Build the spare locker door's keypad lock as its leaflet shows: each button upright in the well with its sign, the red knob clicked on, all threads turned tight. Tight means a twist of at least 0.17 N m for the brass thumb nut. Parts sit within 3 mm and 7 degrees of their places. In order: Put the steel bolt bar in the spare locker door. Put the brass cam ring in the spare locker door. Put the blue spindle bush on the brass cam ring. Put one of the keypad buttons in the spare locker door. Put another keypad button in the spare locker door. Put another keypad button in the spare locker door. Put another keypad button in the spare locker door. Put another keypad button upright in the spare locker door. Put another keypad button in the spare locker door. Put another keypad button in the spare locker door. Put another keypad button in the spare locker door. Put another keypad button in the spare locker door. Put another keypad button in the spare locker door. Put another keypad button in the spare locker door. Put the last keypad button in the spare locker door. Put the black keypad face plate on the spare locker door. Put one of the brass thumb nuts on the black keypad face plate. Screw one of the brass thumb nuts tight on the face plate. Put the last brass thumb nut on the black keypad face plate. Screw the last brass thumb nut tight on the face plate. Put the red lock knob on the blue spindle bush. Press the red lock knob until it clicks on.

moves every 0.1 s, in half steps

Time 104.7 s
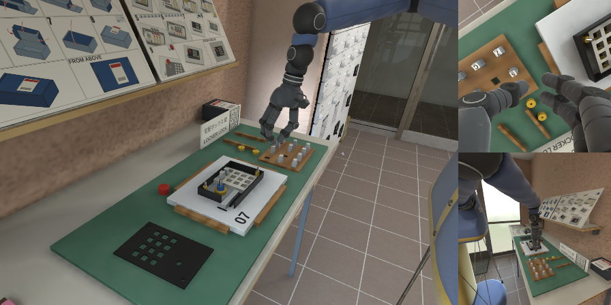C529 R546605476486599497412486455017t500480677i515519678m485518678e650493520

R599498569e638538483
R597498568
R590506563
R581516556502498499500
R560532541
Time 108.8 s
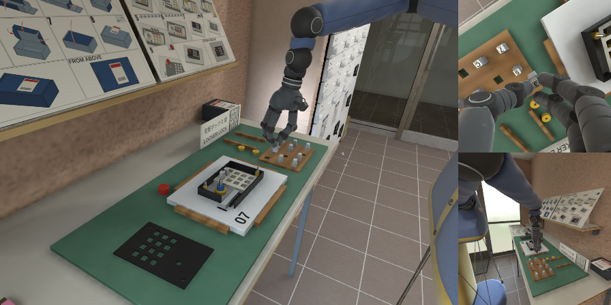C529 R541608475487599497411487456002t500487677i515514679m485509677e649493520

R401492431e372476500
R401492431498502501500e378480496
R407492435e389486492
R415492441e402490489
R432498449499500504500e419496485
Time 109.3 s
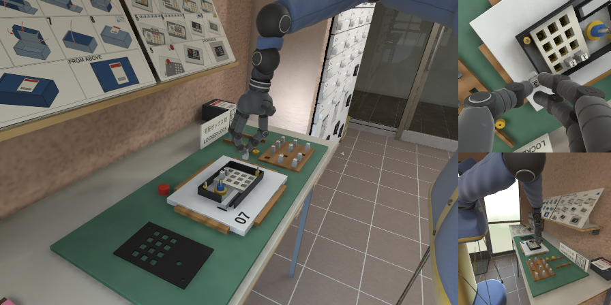C529 R516607458487599497411487457002t500487677i515514679m485509677e614487518

R446500460
R456506469
R465514475
R479520483t500502499i500494498
R494518492
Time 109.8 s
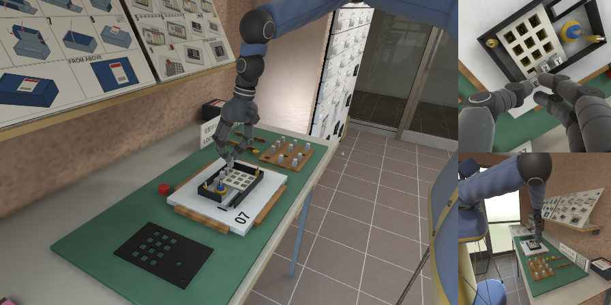C529 R506611451486599496411486457002t500486677i515514679m485509677e599488515

hold
R502500499500502500500
hold
R501498496500500500500
hold
R501498496
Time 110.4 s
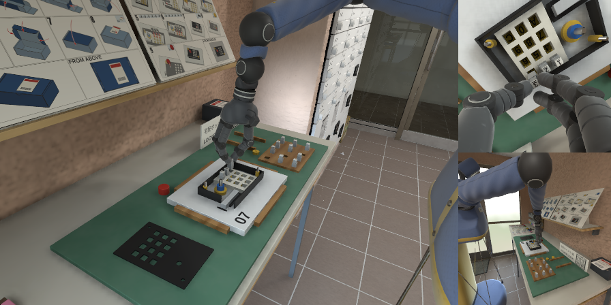C529 R506612451486599496411486457003t500486677i515513679m485509677e599489515

R501500494
R501502494
R501502496
hold
R500500498
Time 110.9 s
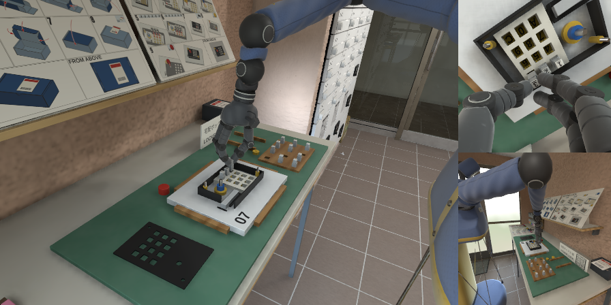C529 R506613451486599496411486457003t500486677i515513679m485509677e599490515

R501504496
R501506496
R500502498
hold
hold
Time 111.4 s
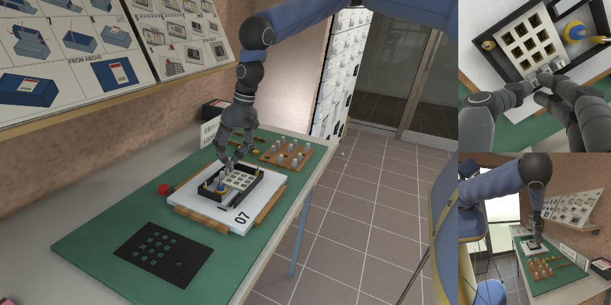C529 R506614451486599496411486457003t500486677i515513679m485509677e598491515

Ri500496498
Rt500501500i500499500
Rt500499500i500501500m500501500
Rt500498500i500502500m500503500
Rt500496500i500504500m500504500
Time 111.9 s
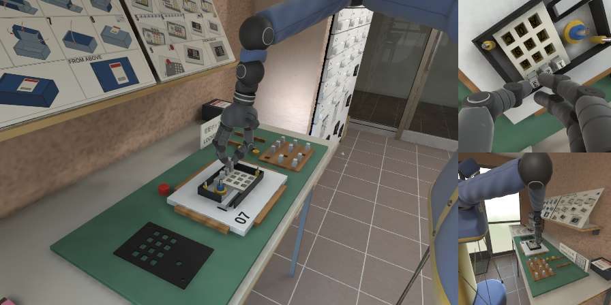C529 R506614451486599496411486457006t500484677i515514679m485510677e598491515

Rm500504500
Rt500498500
Ri500503500
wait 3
Ri500502501
R500494498
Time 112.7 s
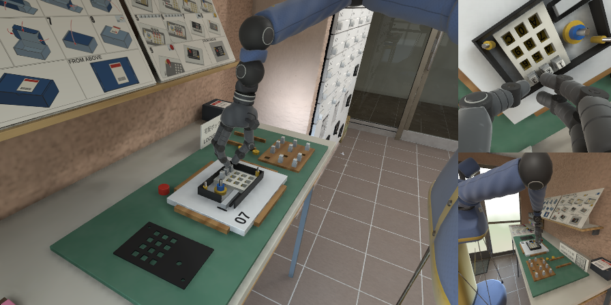C529 R506614451486599496411486457011t500482677i515517678m485514677e598491515

R502482499i500503501e506486499
R507468506t500498500i500503501m500503501e518484502
R523458524i500501500m500504501e545488509
R542462547e576490516
R556474567500498500500i500499499m500503500e596498519
